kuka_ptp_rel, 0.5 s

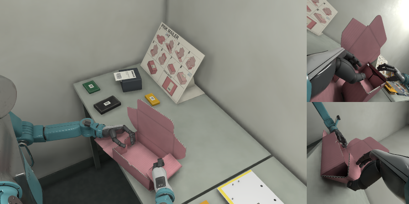R joints 31 22 -8 83 91 -62 -84, 575 -159 82, 47 48 -74, 16 78 61, 62, tips 15 8 124, 21 85 125, 4 86 125. L joints 17 17 -19 86 113 -32 -13, 528 58 78, 8 -99 -7, -99 -7 -14, 24, tips 15 -27 124, 21 -66 126, 4 -66 125. Torso joints 295. Base. Camera 224 -707 1037, 37 65 -66, 87 -49 0

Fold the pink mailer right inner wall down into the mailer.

R: PTP_REL {A1 8.70, A2 1.08, A3 -11.25, A4 1.07, A5 -11.70, A6 -6.06, A7 14.06}
R: GRIP(62.4)
L: GRIP(28.1)
L: SET_thumb({thumb_x -1.0, thumb_y -0.2, thumb_z -0.1})
